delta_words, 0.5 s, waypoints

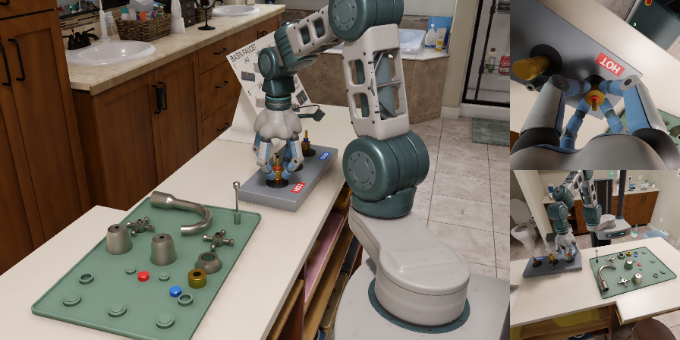R 51 520 1095, 0 100 0, -61 0 -79, 27, tips 0 -24 157, 23 0 157, 0 23 156, -23 0 157. Base. Camera 589, 0 43 90, 100 1 0

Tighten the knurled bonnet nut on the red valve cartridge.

R up 1 near 1 cw 62 close 15t500515493i478500489m500479489r522500489 B500500500
